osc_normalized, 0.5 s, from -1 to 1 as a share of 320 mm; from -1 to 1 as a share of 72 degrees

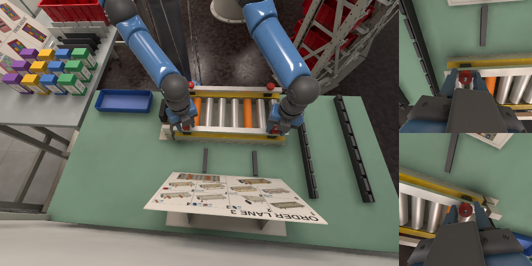R 591 45 113, 0 0 -100, 32 -95 0, 41. L 656 375 113, 0 0 -100, -42 -91 0, 41. Base. Camera 929 98 730, -44 -1 -90, 11 99 -6

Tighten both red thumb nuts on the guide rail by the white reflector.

[0.000, -0.001, 0.000, -0.006, 0.002, 0.825, 0.14, 0.000, 0.000, 0.000, 0.000, 0.000, 0.000, 0.13, 0.000, 0.000, 0.000]
